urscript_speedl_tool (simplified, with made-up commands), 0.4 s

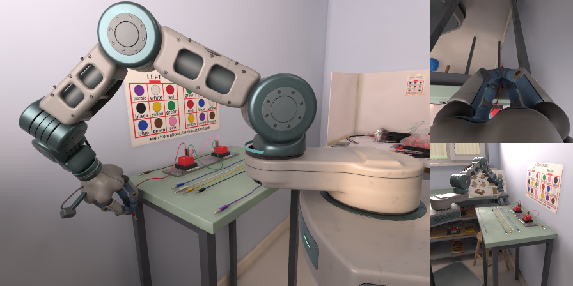R -257 307 595, 27 84 48, -32 -39 86, 0, tips 0 -7 160, 8 0 160, 0 11 161, -12 0 161. Base. Camera 1120, -1 22 98, 100 4 0

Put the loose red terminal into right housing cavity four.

speedl(in_tool([-0.139, 0.079, -0.189, -0.16, 0.23, -0.44]), a=5)
rq_move(255)
set_thumb([0.000, 0.000, 0.000])
set_index([0.000, 0.000, 0.000])
set_middle([0.000, 0.000, 0.000])
set_ring([0.000, 0.000, 0.000])
set_base([0.000, 0.000, 0.000])
